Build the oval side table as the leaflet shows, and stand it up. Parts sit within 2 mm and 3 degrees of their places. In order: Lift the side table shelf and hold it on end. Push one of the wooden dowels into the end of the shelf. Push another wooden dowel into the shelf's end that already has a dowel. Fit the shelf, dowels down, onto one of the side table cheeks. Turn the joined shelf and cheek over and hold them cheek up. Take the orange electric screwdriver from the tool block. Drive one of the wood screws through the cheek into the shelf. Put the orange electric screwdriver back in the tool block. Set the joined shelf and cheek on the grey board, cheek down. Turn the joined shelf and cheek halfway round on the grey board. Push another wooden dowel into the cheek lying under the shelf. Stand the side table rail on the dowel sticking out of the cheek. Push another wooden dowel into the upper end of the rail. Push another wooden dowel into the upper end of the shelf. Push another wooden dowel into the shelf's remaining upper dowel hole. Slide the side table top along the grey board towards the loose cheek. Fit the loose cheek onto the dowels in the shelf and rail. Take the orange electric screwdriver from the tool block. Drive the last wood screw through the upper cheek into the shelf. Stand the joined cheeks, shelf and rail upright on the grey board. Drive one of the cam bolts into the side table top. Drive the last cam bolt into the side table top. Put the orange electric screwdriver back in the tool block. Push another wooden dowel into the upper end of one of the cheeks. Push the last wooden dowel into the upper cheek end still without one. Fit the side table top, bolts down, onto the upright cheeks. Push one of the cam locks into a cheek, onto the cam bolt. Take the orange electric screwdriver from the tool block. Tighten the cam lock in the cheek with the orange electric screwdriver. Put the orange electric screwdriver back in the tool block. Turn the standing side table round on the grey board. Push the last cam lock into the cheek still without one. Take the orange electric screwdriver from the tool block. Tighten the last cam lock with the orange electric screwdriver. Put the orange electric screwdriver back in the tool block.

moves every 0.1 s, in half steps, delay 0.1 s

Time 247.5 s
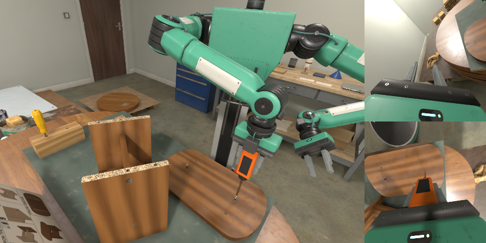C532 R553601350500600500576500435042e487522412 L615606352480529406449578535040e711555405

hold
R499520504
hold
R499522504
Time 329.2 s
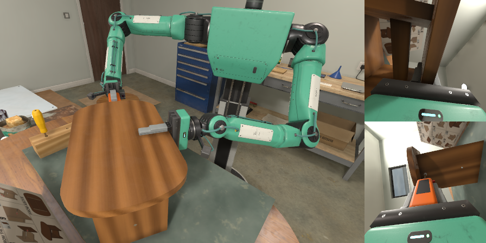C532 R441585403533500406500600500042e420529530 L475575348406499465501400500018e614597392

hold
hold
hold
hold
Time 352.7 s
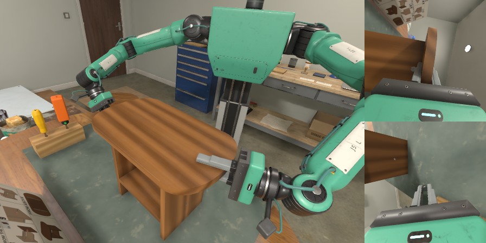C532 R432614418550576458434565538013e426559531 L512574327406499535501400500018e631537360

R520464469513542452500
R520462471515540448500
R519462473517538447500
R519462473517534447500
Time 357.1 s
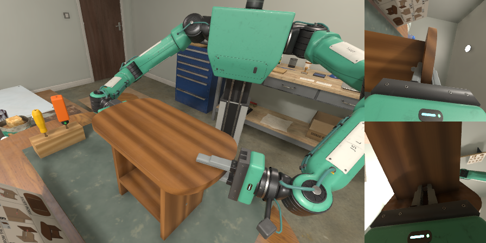C532 R466585374573501432568499573013e435583504 L512574327406499535501400500018e631537360

hold
hold
R502498501
R496498507
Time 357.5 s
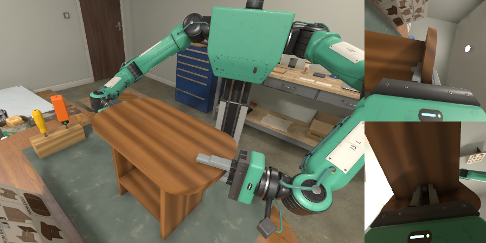C532 R466585374573501432568499573018e435583504 L512574327406499535501400500018e631537360

R488498511
R485498514
R490498512
R498500508
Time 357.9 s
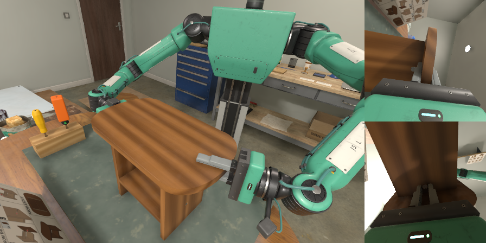C532 R464585377573501432568499573018e435582507 L512574327406499535501400500018e631537360

R501500503
hold
R502498501500500500489
hold
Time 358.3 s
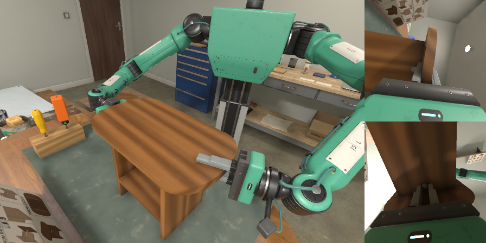C532 R463585377573501432568499573003e435582507 L512574327406499535501400500018e631537360

hold
hold
R503500499
R508500494
R514498490
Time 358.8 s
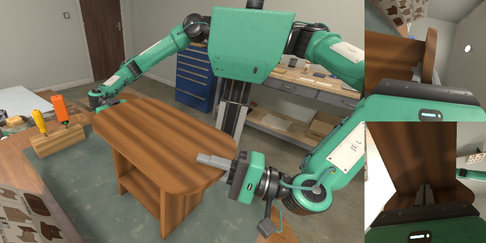C532 R464585376573501432568499573003e435582507 L512574327406499535501400500018e631537360

R518498485
R520498483
R518498485
R517500486
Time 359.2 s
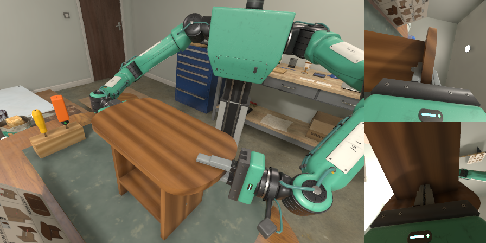C532 R466585374573501432568499573003e435583505 L512574327406499535501400500018e631537360

R519500485
hold
R517500486
hold
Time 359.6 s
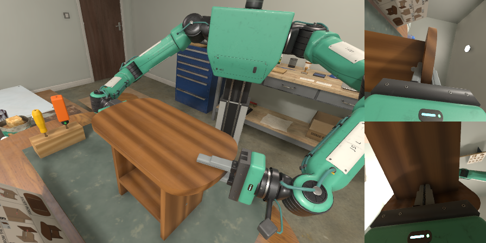C532 R467585374573500432568499573003e435583504 L512574327406498535502400500018e631538360

hold
R501502503
R483502520
R460498540
R443496555
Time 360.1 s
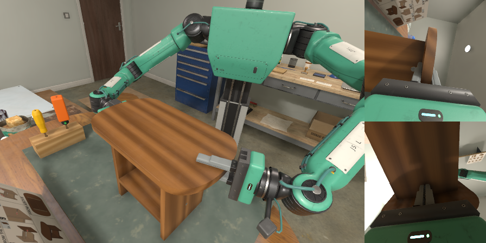C532 R462585378573501432568499573003e434581508 L512574327406499535501400500018e631537360

R434496561501498504500
R433492558500498513500
R430484555502496528500e473450531
R427478550503492543500 Le487502500
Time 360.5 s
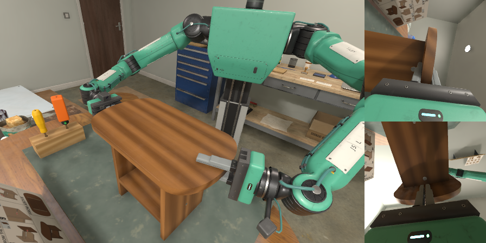C532 R449584389574506433567504574003e429572518 L512574327406499535501400500018e631537360

R425472543501490555500
R425470539501486561500
R425470539505482564500
R425474539505480563500
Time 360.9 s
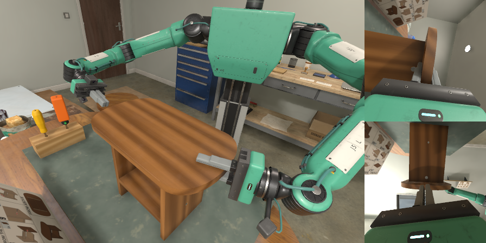C532 R431578399570538440553529580003e423556521 L512574327406499535501400500018e630536360

R432478535506480554500
R442482530507480544504
R455486523506484535500
R469492517505488525536
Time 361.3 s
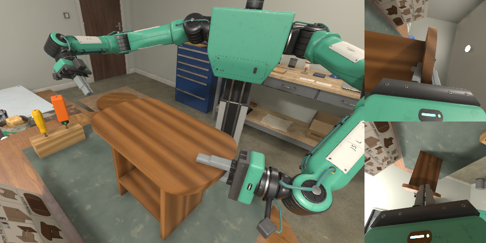C532 R415573407557567453524541588005e420549518 L512574327406499535501400500018e630536360

R486494510502494513500
R497496501501498504500
hold
R502500501500500500525
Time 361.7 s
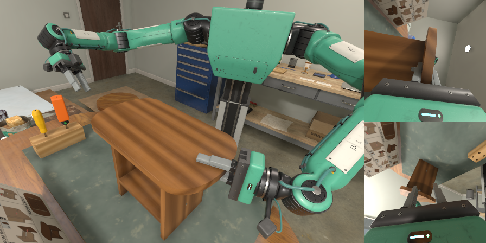C532 R413573408554571455519541589041e420548518 L512574327406499535501400500018e630536360

R499498504501498503500
R492496506501496509500
R477494512503490518500
R462494521506484527500
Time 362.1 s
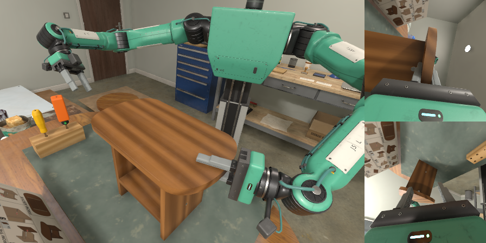C532 R410572410551575458513541590066e420547517 L512574327406499535501400500018e630536360

R442498530511474539500
R427504538514468549500
R420516542518462550500
R419530543520460548500
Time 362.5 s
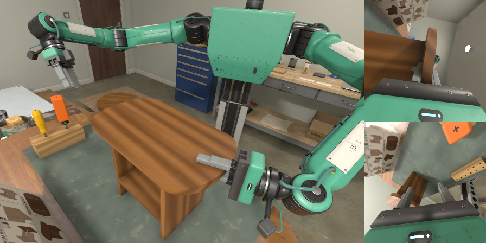C532 R395574418531592477479531593066e419544512 L512574327406499535501400500018e630536360

R420542542521460545500
R425548539523462541500
R440540531519470533500
R460528521514478523500
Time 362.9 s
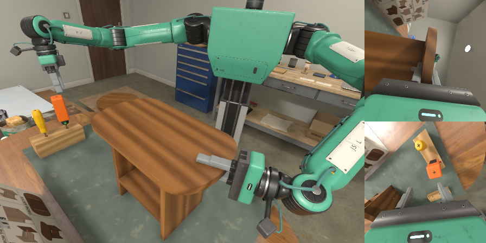C532 R379583426506600497448506585066e419543510 L512574327406499535501400500018e630536360

R482514511508488513500
R497504503
hold
hold
